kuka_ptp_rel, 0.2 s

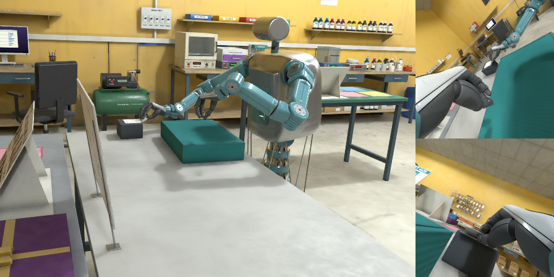R joints 59 33 -74 70 -77 -28 154, 712 -155 88, 75 40 -52, 57 -1 82, 0, tips 15 42 124, 22 51 126, 5 54 125. L joints 50 48 -22 101 -95 73 154, 540 238 183, 15 -21 -97, -55 79 -26, 4, tips 15 -37 125, 21 -56 125, 4 -57 125. Torso joints 280. Base. Camera 1167 1865 568, -36 -89 -27, -93 36 5

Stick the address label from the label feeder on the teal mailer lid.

R: PTP_REL {A1 0.36, A2 0.35, A3 0.45, A4 0.89, A5 1.71, A6 0.55, A7 -1.75}
R: GRIP(0.2)
L: GRIP(4.7)
